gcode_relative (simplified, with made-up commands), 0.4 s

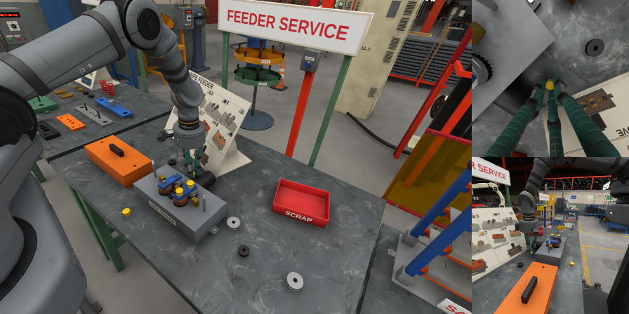R 540 237 837, 1 0 -100, -12 99 0, 19. Base. Camera 178 -286 1385, 60 53 -60, 70 -71 7

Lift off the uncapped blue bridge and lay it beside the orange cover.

G91 G1 X0.3 Y0.4 Z-0.2 A0.0 B0.0 C0.0 S32.2
